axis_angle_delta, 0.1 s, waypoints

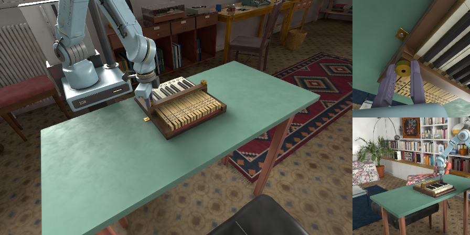R 517 188 91, 0 0 -100, -75 67 0, 24. Base. Camera 1094 -16 479, -68 37 -63, 52 85 -8

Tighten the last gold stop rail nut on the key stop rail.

position: 0.7 0.5 -0.1; rotation: -0.02 0.00 -1.00 39.9; gripper: 2.0
base: 0.0 -0.1 0.0
